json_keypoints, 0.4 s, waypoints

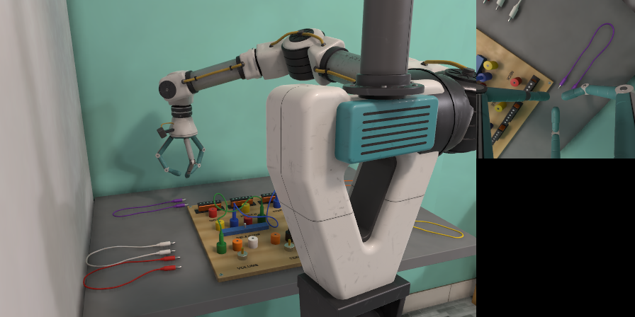R 695 28 87, -2 0 -100, 100 -4 -2, 25, tips 0 -19 167, 17 9 167, -16 9 167. Base. Camera -342 344 516, 86 -41 -31, -43 -90 -1
{"arm": {"points": [697.4, 27.8, 206.8, 673.1, 28.7, 87.2, 717.8, 26.9, 86.5], "thumb": [0.0, -18.7, 167.2], "index": [16.6, 9.3, 167.5], "middle": [-16.0, 9.4, 167.3]}, "base": [0.0, 0.0, 0.000]}

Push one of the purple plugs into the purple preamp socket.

{"arm": {"points": [714.5, 34.0, 155.5, 691.8, 36.1, 35.6, 736.1, 31.9, 35.4], "thumb": [0.0, -18.5, 167.6], "index": [16.5, 9.4, 167.8], "middle": [-16.1, 9.3, 167.6]}, "base": [0.1, -0.1, 0.000]}
